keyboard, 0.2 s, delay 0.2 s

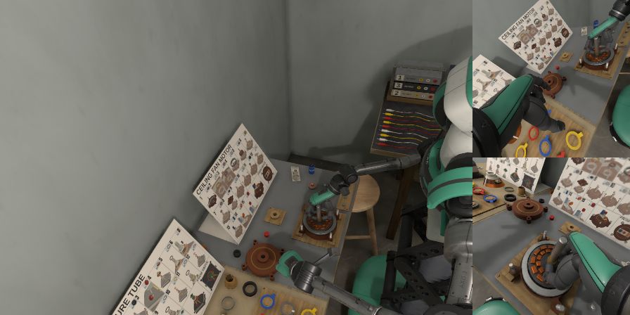R 168 1187 817, -5 91 -41, -99 1 15, 8, tips 18 30 107, 18 62 108, 6 44 66, -10 42 59, -22 40 54. L 55 1048 537, 16 98 9, 52 -1 -85, 55, tips 15 1 124, 15 -94 125, 6 -43 74, -10 -40 66, -22 -39 59. Base. Camera 1235, -9 70 71, 99 13 0

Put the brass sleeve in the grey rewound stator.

R> a1 f1 s1 x3 little 0 0 1
